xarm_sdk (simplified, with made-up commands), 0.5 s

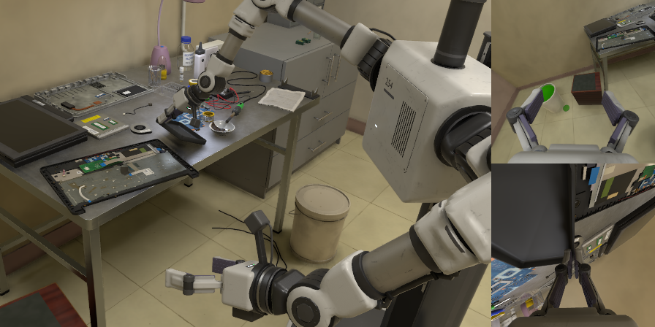R 627 -561 816, 66 -25 -71, 72 47 50, 3. L 590 329 986, 70 -64 -32, -71 -61 -35, 96. Camera 642 886 1511, -18 -85 -50, -98 15 10
right.set_servo_cartesian([626.6, -560.9, 816.1, 144.6, 29.6, 103.9])
right.set_gripper_position(23)
left.set_servo_cartesian([590.2, 329.3, 986.4, -132.6, -61.6, -93.4])
left.set_gripper_position(850)

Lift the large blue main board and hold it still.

right.set_servo_cartesian([620.6, -551.6, 812.1, 148.6, 31.0, 107.8])
right.set_gripper_position(0)
left.set_servo_cartesian([590.2, 329.3, 986.5, -132.5, -61.6, -93.5])
